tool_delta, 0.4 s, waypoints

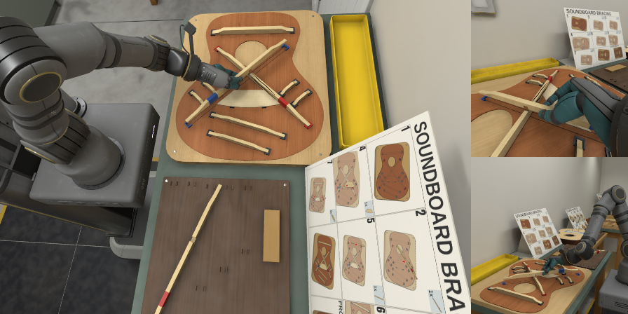R -55 606 479, 54 70 48, 66 0 -75, 1, tips 13 28 105, 13 47 106, 5 37 61. Base. Camera 641, -9 92 38, 100 10 0

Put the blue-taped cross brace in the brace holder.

R509500491500500500499t500501499i500499499m500500500 B500500500
